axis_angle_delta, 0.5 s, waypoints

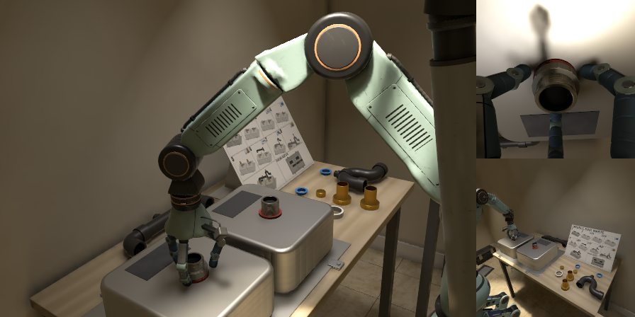R 432 237 146, 1 0 -100, 47 88 1, 69, tips 0 -43 147, 37 21 147, -36 21 147. Base. Camera -203 742 725, 64 -66 -39, -73 -68 -5

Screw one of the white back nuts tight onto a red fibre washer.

position: -0.2 0.1 0.0; rotation: 0.00 0.00 1.00 61.4; gripper: 6.9; thumb: 0.0 0.0 0.0; index: 0.0 0.0 0.0; middle: 0.0 0.0 0.0
base: 0.0 0.0 0.0
